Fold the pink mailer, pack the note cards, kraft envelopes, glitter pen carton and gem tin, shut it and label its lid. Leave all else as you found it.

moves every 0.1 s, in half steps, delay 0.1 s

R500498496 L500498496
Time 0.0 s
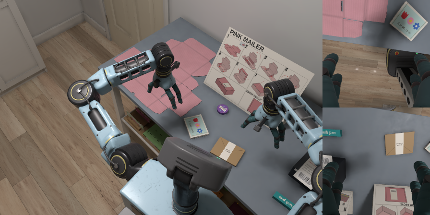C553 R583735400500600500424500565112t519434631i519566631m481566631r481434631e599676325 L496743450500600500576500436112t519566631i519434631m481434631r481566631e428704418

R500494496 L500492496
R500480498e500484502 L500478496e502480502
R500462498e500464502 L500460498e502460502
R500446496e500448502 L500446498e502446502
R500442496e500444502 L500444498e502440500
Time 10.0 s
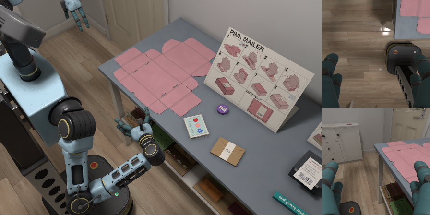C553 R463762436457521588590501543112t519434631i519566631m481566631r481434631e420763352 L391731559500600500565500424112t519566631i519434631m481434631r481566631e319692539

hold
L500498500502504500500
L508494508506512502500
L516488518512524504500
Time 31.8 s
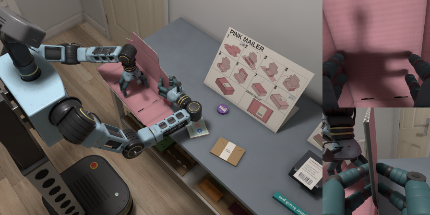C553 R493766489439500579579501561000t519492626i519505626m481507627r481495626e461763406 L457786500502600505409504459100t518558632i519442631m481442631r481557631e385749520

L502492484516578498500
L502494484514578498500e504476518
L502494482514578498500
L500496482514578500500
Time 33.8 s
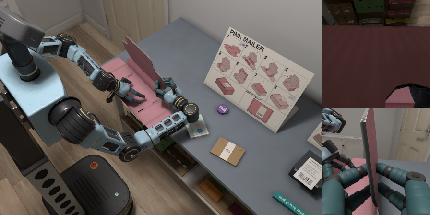C553 R489765486439501579578487561000t519491626i519504626m481508627r481495626e458765404 L457788493550579537440501580100t517559631i519443632m481442631r481558631e379743529

R461518467525500466500
R461522467523500466500 Lt502498500
R462526469523500468500
R464530471520500470500 Lt503498500i500497500
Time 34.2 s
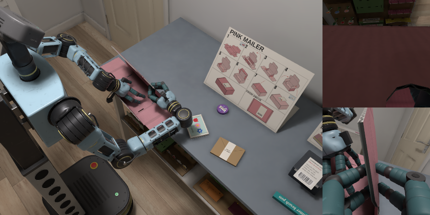C553 R482767481439501579574463557000t519491626i519504626m481508627r481495626e451770399 L457788493550579537440501580100t518559631i519443631m481442631r481558631e379743529

R468534473518500472500
R472536476516500474500i500480487m500474481r500527479 Lt503498501
R474540478516502476500
R480536482512502480500 Lt502498501
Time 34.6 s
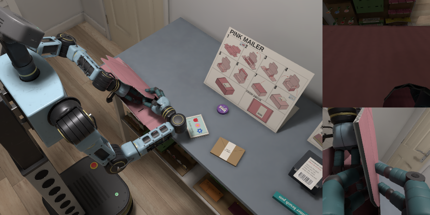C553 R475771476439501579565443551000t519490626i519504625m481508627r481496626e444773394 L457788493550578537440500580100t518559631i519442631m481442631r481558631e379743529

Lt502497501
R506510502498500498500t500513493i500478484m500474482r500523483
R520494512490500510500i500477483 Li500497500
R534480523482502520500r500524483 Lt503497501
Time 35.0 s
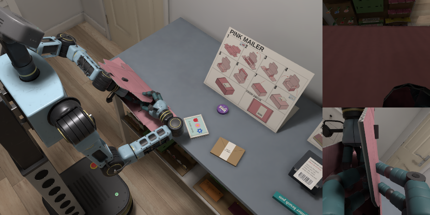C553 R474773475439501579563440550000t519491626i519504626m481508627r481495626e443773393 L457788493550578537440500580100t518558631i519442631m481442631r481558631e379743529

R544474531476502528500i500477484
R551474537471502534500
R555478539469502538500
R559484541465502543500 Li500497499
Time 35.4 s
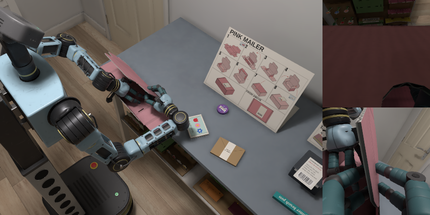C553 R481767481439501579571458556000t519491626i519504625m481508627r481495626e450770398 L457788493550578537440500580100t519558631i519442632m481442631r481558631e379743529

R559492543463502545500
R561500543459502549500
R559508543457502553500
R549510535461502547500
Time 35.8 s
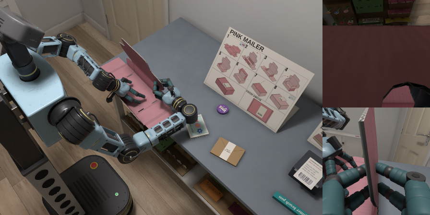C553 R489765487438501578578486561000t519491626i519504626m481507627r481494627e457766403 L457788493550578537440500580100t519558631i519442631m481442631r481558631e379743529

R534512523 Lt502497501
hold
Rm500476483r500526481
R502508498496502502500
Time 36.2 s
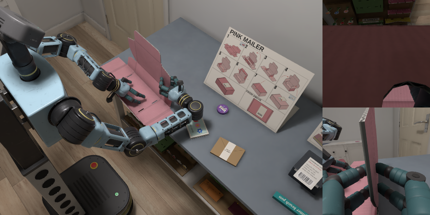C553 R494766490438501579578508562000t519491626i519504626m481507627r481494627e463761407 L457788493549579537440500580100t519558631i519442631m481442631r481558631e379743529

R502508498
hold
R500500500500500500500 Li500498499
hold
hold
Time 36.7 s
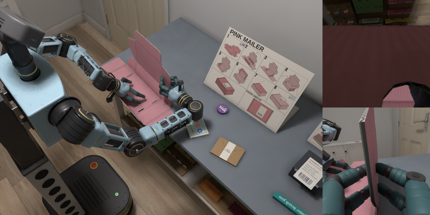C553 R494766490438501579578509561000t519491626i519504626m481507627r481494627e463762407 L457788493549579537440500580100t519558631i519442631m481442631r481558631e379743529

Li500497499
R500500500500500500500
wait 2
Li500497500
Rt500512494i500478485m500477485r500525481 Lt502496501
Rt500506498i500489494m500488494r500513493
Rt500499500i500501500m500501500r500499500
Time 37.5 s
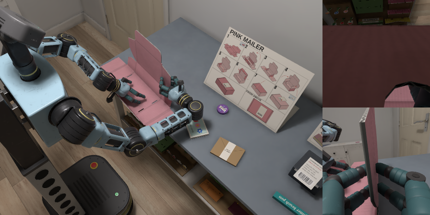C553 R494766490438500578578509562000t519491626i519504626m481507627r481494627e463762407 L457788493549579537440500580100t519558631i519442631m481442631r481558631e379743529

Rt500498500i500502500m500502500r500498500
Rt500496500i500503500m500504500r500497500
Rt500492502i500509502m500509502r500491502 Lt501496501
R498500500t500492504i500514504m500511503r500487503
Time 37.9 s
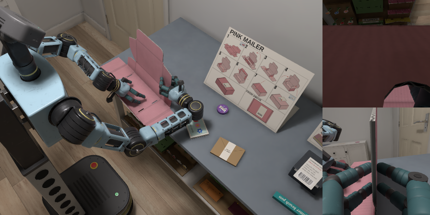C553 R494766490438500579578509562003t519489626i519508626m481509627r481491627e463762407 L457788493549579537440500580100t519558631i519442631m481442631r481558631e379743529

Rt500492504i500516504m500510503
Ri500509503m500507502r500493502
R508502492498506500500t500496501m500505501 Lt502496500
R522508480498514498500m500503501r500498501
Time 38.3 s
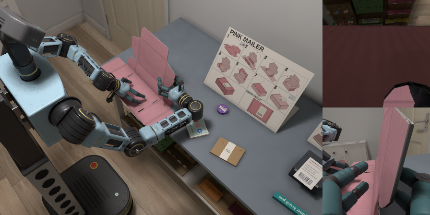C553 R494766491438501579578509562027t519480630i519523630m481520630r481479630e463762407 L457788493549579537440500580100t518558631i519442631m481442631r481558631e379743529

R534510473498520498500
R541508467500524500500
R541504463500526500500 L500504498t502496501
R539502455500530500500 L500492498t501494501i500499500m500501500r500499500
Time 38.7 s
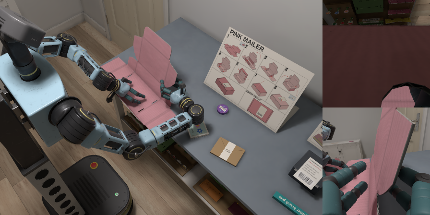C553 R499767487446502584584509554030t519477631i519524631m481523631r481477631e462763404 L457788494550579537440500580100t519558630i519442631m481442631r481558631e379743529

R535500449500532500500 L498482506494498508500t500485501i500512500m500512500r500488500
R533498445500532500500t500498500i500501500m500502500r500498500 L498472518486498518500
R513490448496526496500t500486500i500513500m500514500r500486500 L495466532480498528500t499488500i500512500m500511500r500488500
R485478454488514492500t500479500i500520500m500521500r500479500 L493464538475498532500t500489500i500512500m500511500r500488500
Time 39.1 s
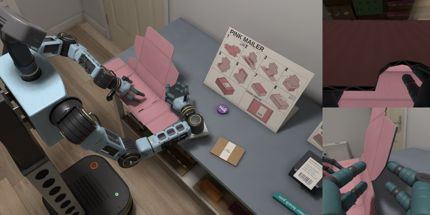C553 R506767478463502593593509537032t519476631i519524631m481524631r481476631e456768396 L457785495544583534440500580078t519545631i519451631m481451631r481548631e379741531

R457474463474502484500i500518500 L495464540473498534500t500488500i500512500m500511500r500488500
R438478473460492477500 L493464540471498536500t500492500i500507500m500506500r500493500
R428488483452488471500 L477468552478500530500t500495500i500505500m500504500r500495500
R424498491447486467500 L449474573486500518500t500495500i500505500m500505500r500495500
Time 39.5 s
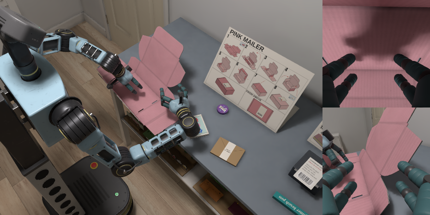C553 R500764473466520592594506534070t519457631i519543631m481543631r481457631e452770387 L456780501527594521439500579055t519533631i519461631m481461631r481537631e379737534

R420506497445484467500 L421482593484500502500t500495500i500505500r500495500
R418510501443484465500 L404488606472498490500t500495500i500505500m500505500r500495500
R420514509443484465500 L402490612460496481500t500494500i500505500m500505500r500495500
R424518515443484465500 L406492619454494475500t500494500i500505500m500505500r500495500
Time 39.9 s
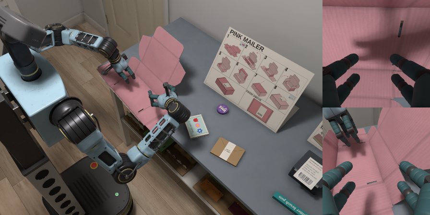C553 R487766472466554577591500541071t519456631i519544631m481544631r481456631e456768382 L444777516526596509439509579045t519527631i519466631m481466631r481532631e357734542

R434524525443486467500 L418492625450494473500t500494500i500505500m500505500r500495500
R445530537443486467500 L432494633450492473500t500494500i500505500m500505500r500495500
R453534547443486467500 L450498639450492471500t500494500i500505500m500505500r500495500
R457538553443486465500e563454587 L466500643450492471500t500494500i500505500m500506500r500495500
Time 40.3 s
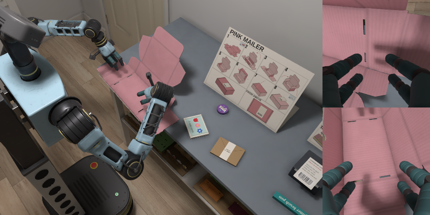C553 R478770475472578556588497548071t519456631i519544631m481544631r481456631e462765386 L433776533537592486440535571033t519520631i519471631m481470631r481527631e336729543

R459538555445486465500e565440593 L500508636450492469500t500494500i500505500m500506500r500494500
R461540555445486465500e558430603 L544516617450492469500t500494500i500505500m500506500r500495500
R465544551447486465500e544428607 L585524593452492471500t500495500i500505500m500506500r500495500
R469550546449488467500e528430606 L611528574458494475500i500505500m500506500r500495500
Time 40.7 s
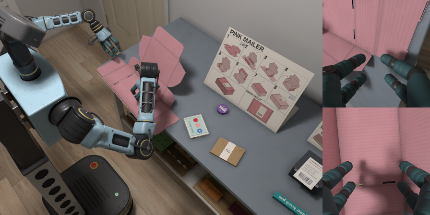C553 R471777484485596525583498556071t519456631i519544631m481544631r481456631e472756401 L432777555552577463445563554020t519513631i519477631m481477631r481521631e334730542

R477556534460490475500e517444582 L597524546470496484500i500505500m500506500r500495500
R486560520e505468546 L564514517i500505500m500506500r500495500
R492556506e500490518 L544516493i500505500m500506500r500495500
R494544498 L546528473i500505500m500506500r500495500
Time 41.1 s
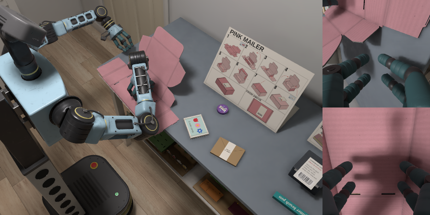C553 R467786491499600501579500561071t519456631i519544631m481544631r481456631e475747415 L447781566561562451452579539011t519510631i519482631m481484631r481516631e356736541

R498530498 L557536457500500500500i500505500r500496500
L563536443t500499499i500502499m500503499r500498499
R500514498500500500500 L559528439t500500499i500503500m500501500r500498500
R500514498i500501500 L549518443m500501500e516512490
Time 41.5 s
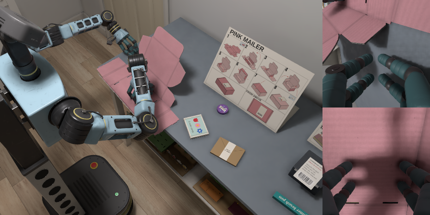C553 R467791491500600500579500561071t519456631i519543631m481543631r481456631e475747416 L455786560562561451452579538006t519510631i519488631m481489631r481511631e364738539

Rm500501500 L533508459t500501500
Rt499500501 L518502474
Ri500502500
Rm500502500r500500501
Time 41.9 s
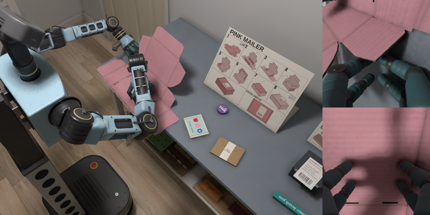C553 R467791491500600500579500561071t519456631i519543631m481543631r481456631e475747416 L461788553562562451452579538004t519510631i519489631m481490631r481510631e365740537

hold
hold
L476500486
Ri500503501 L454500469
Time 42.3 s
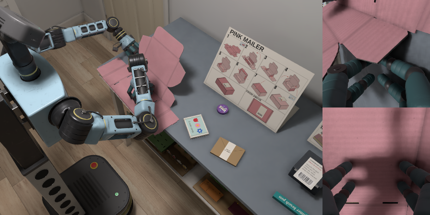C553 R467791491500600500579500561071t518456631i519543631m481543631r481456631e475747416 L461788552562561451452579538004t519510631i519490631m481490631r481510631e365740537

L435498455
Rt500501501m500503501 L431494449
Rt500501500m500501500 L433488443i500501500
L439484437
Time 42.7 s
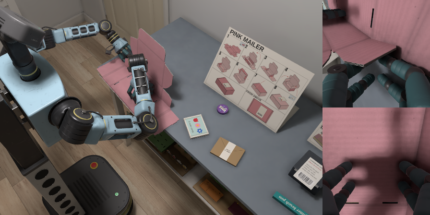C553 R467790491500600500579500561071t519456631i519543631m481545631r481456631e475747416 L450787545562562451451579538004t519510631i519490631m481490631r481510631e348741539

Ri500504500m500499500 L447482431e420478503
L457484423
L473488418
L493492416
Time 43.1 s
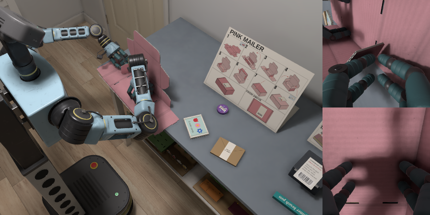C553 R467790491500600500579500561071t519456631i519543631m481545631r481456631e475747416 L443785535562562452451579538003t519510631i519491631m481490631r481510631e338739539

L521500426i500499500
Ri500504500m500499500 L547508441
L567518457
L568518477
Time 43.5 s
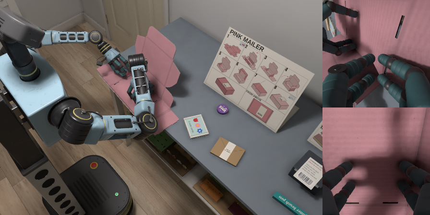C553 R466790491500600500579500561071t519456631i519544631m481545631r481456631e475747416 L446785523561562451452579538004t519510631i519490631m481491631r481510631e337739538

L528504508m500499500
L479484538
Rm500499500 L441480565
Ri500505500 L427488579500502500500m500499500
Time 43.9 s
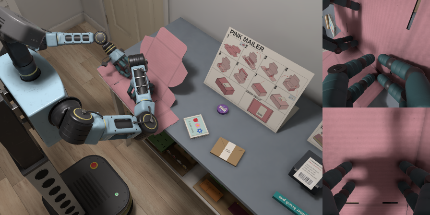C553 R467790491500600500579500561072t519456631i519543631m481544631r481456631e475747416 L450786525561562451452579538004t519510631i519490631m481490631r481510631e343742538

L421496587500508500500
L417502581500514500500
L407502551500520500500e458472503
Rm500498500 L398504514500522500500
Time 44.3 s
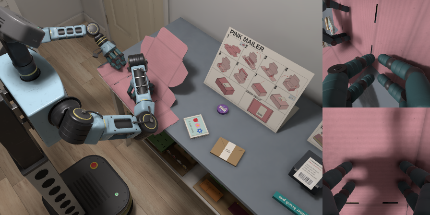C553 R467791491500600500579500561072t519456631i519544631m481544631r481456631e475747416 L436785538559561448454579540004t519510631i519490631m481490631r481510631e335738539

L392504482500522500500
L389506462500522500500
Ri500505500 L393506448500524500500
L399506436500524500500
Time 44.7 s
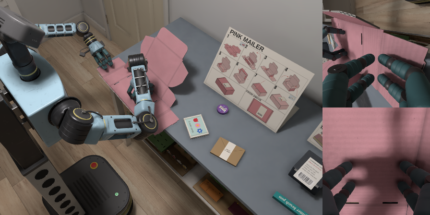C553 R466791491500600500579500561072t519456631i519544631m481544631r481456631e475747416 L419786536553561442459579546004t519510631i519490631m481490631r481510631e325732538

L405508424500522500500
L415508417498518500500
L449508409
L491508408498506502500
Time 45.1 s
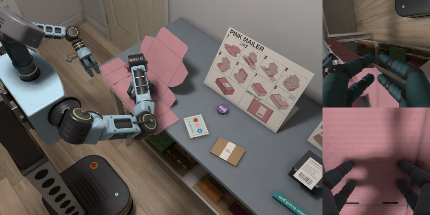C553 R466791491500600500579500561072t519456631i519544631m481544631r481456631e475747416 L404787525547561437465579550004t519510631i519490631m481490631r481510631e314722536

L539506437
L574504477
L594500518e564580509
L603496540e580576511
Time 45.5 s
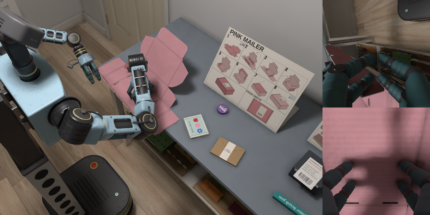C553 R466791491500600500579500561072t519456631i519544631m481544631r481456631e475747416 L409788516545561435465579550004t519510631i519490631m481490631r481510631e315724536

L611490538
L614486524m500501500
L608486490
Rt500501501m500500501 L595490458
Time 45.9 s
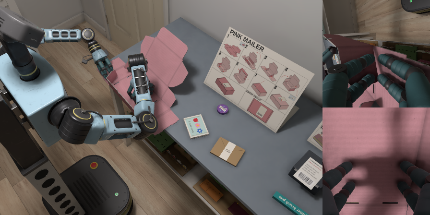C553 R466791491500600500579500561072t519456631i519544631m481544631r481456631e475747416 L427786522545561435465579550004t519510631i519490631m481491631r481510631e329736537

L561502423m500499501
L527514408
Ri500500501 L507514424
Rt500503500i500495500m500496500r500505500 Li500498501
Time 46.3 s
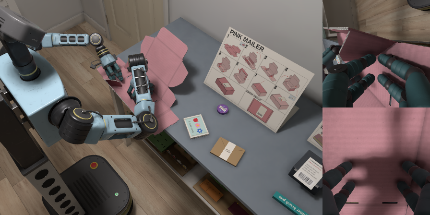C553 R467790491500600500579500561076t519456631i519548631m481543631r481456631e475747416 L436787510545561435465579550002t519510631i519492630m481490631r481510631e337741537

Rt500507500i500487500m500489500r500511500 Li500498501
Rt500512499i500480499m500481498r500519498
Lt500500501
Rt500507500i500489500m500491500r500511500 L500502498
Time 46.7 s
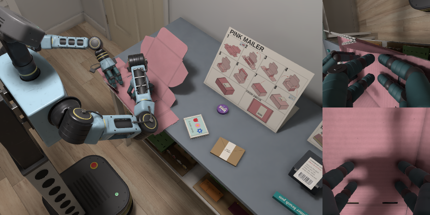C553 R466790491500600500579500561062t518461631i519539631m481535631r481463631e475747416 L436788507545561435465579550004t519510631i519490631m481490631r481510631e336742536

Rt500501500i500495500m500502500r500501500
Rt500499500i500498500m500508501r500495501
Rt500497500i500501500m500510501r500493501 L500502496
Ri500502501m500509501r500492501
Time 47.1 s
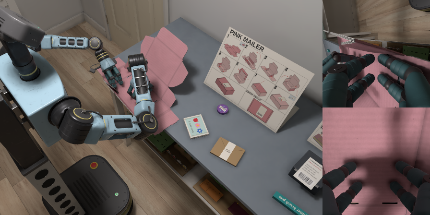C553 R467791491500600500579500561059t518462630i519537631m481531630r481468630e475747416 L436788507545561435465579550004t518510631i519490631m481490631r481510631e336742536

Rt500497501i500504501m500509501r500491501
Rt500496501
Ri500505500m500507500r500491501
hold
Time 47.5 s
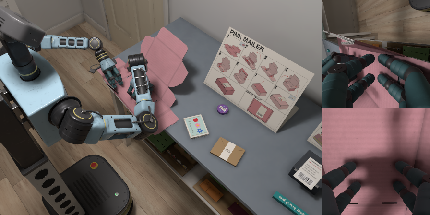C553 R467790491500600500579500561059t518462631i519537631m481537631r481465631e475747416 L436788507545561435465579550004t518510631i519490631m481490631r481510631e336742536

Rm500505500
Rt500496500i500505500r500493500 L506490510t500501500
L516470528
Rt500495500 L521446538
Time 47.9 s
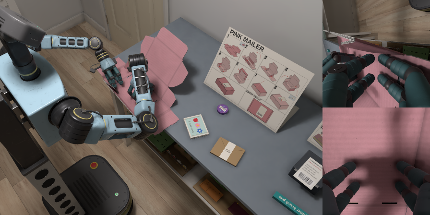C553 R467790491500600500579500561061t518461631i519539631m481540631r481463631e475747416 L437787508545561435465579550004t518510631i519490631m481490631r481510631e336742536

L521426534
L518414526e514470520
L514408518
Rr500497501 L510418512504500502500t500499500
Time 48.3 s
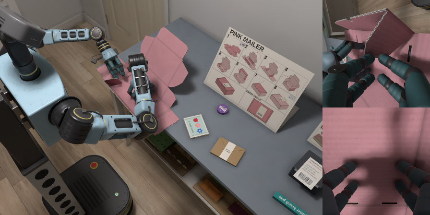C553 R467791491500600500579500561063t518461631i519540631m481540631r481460630e475747416 L440774514545561435465579550005t518511631i519490631m481490631r481510631e339738539

L506444506510500506500
Rm500503500 L504468504514500510500
L502482504516500512500
R500508496 L500488504518498512500
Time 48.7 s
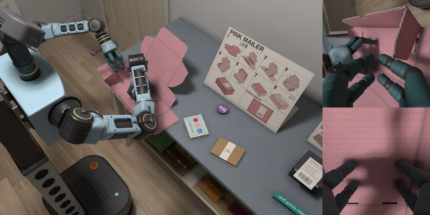C553 R467791491500600500579500561065t518460631i519541631m481540631r481461631e475747416 L440767515543566439462575554004t518510631i519490631m481490631r481510631e341735541

R500498496 L500490502518498512500
R500484496 L500490504518498512500
R500472496 L500488502520500514500
R504462484t500515499i500484499m500480499r500517498 L498488502520500514500
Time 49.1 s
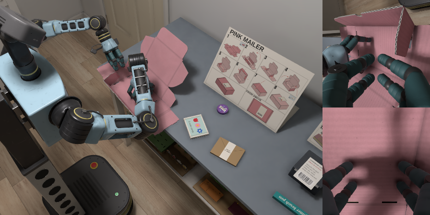C553 R467790491500600500579500561069t518457631i519542631m481542631r481458631e475747416 L440766516538575446456566561004t518510631i519490631m481490631r481510631e343733542

R517462466t500526496i500468494m500465493r500534493e526482474 L498490502520500514500
R529466448500502502500t500505500i500495500m500495500r500505500e539476455 L498490502518498512500
R535468439502506504500t500504501i500496501m500497501r500503501e547466443 L500490502518498512500
R539470435502518512500t500502502i500499502m500500503r500500502e543470431 L500490502518500514500
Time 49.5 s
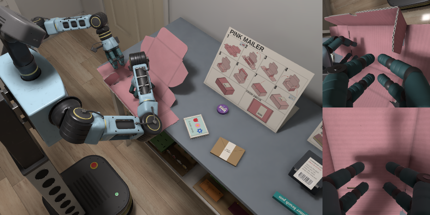C553 R470784486500600500580500561036t518472630i519525630m481523629r481477630e479744413 L440764517532583454451556567004t518510631i519490631m481490631r481510631e346731543

R539472433506534522500t500504501i500497501m500497501r500504501e533482423 L500490502520500514500
R543472433508548530500t500505500i500495500m500496500r500504500 L506494496518500512500t500511500i500489500m500489500r500511500
R545472433507556534500t500505500i500495500m500495500r500505500 L518502482516498510500t500523500i500477500m500477500r500523500
R547476435507560536500t500506500i500495500m500495500r500505500 L530508470514498510500t500532500i500468500m500468500r500532500
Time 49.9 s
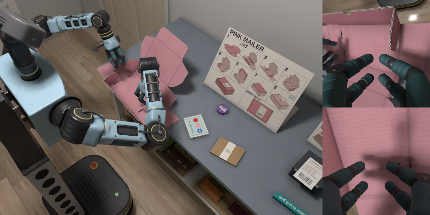C553 R476779476489599505589508544030t518476631i519522631m481522631r481478631e485741400 L440763517526589463447545572014t518515632i519485631m481485632r481515631e351729544

R553482437507562536500t500505500i500495500m500495500r500505500 L537514465516498512500
R557488441509562538500t500505500i500495500m500495500r500505500 L541518463518500512500m500484499r500516499
R563492445509562538500t500505500i500495500m500495500r500505500 L539522463520500512500t500505499m500493499
R567496449509562536500t500505500i500495500m500495500r500505500 L537526465520498512500
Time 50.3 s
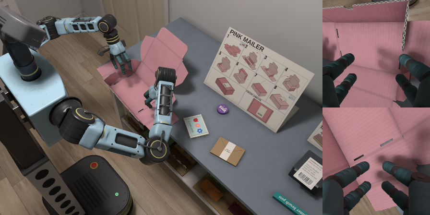C553 R484776466472594517596526513017t518483631i519516631m481516631r481484631e485741385 L447766512520594471444535575069t518543632i519458632m481458632r481542631e360729543

R569498451509562536500t500505500i500495500m500495500r500505500 L530534470520498512500
R569500455509560536500t500504498i500495498m500495498r500505498 L524540476520498512500
R571502459509560536500t500514493i500480490m500480490r500520490 L518548482520500514500
R570504471509560536500t500501500i500499500m500499500r500501500 L512552488520500514500
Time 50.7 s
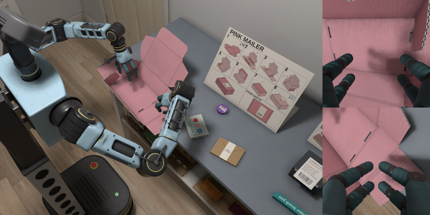C553 R496776459461586534587546482005t518489630i519510630m481510630r481490630e484741373 L452772508513598482441522578072t518544631i519456631m481456631r481544631e371730540

R572508487509562536500t500506498i500491496m500490496r500510496 L508554492520500512500
R568510509509562536500t500500501i500500501m500498500r500502500 L506554494520498512500
R562514529509562536500t500503499i500496499m500495498r500505498 L504554496520498512500
R555516545509562536500t500497501i500503502m500501501r500499501 L502556496516498510500e530506480
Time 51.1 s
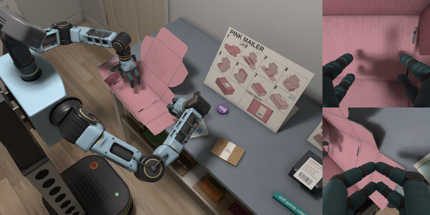C553 R509777458459573554561566456000t518492629i519506629m481506629r481493629e482742370 L453782507504600494440507579072t518544631i519456631m481456631r481544631e379732536

R551516553507562536500t500497502i500504502m500504502r500497502 L500556498512500508500
R547516557507556532500 L498552498
R545516559506544524500t500499501 L498544500504500502500
R533522563506530516500 L496530500
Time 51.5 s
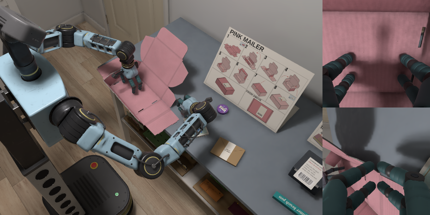C553 R518780467466564569531577445004t518490631i519509631m481510631r481491631e481746376 L454790507500600499439500580072t518544631i519457631m481456631r481544631e382734534

R513534570r500499500 L496520500
R491542578
R471540582 Li500499500
R459528577
